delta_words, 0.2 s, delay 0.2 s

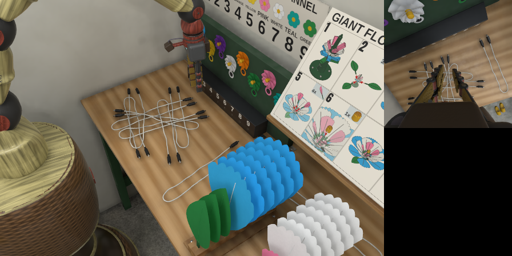R -8 752 968, 5 100 1, 23 -1 -97, 24. Camera 919, -3 71 71, 100 4 0

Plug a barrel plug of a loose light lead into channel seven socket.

R down 36
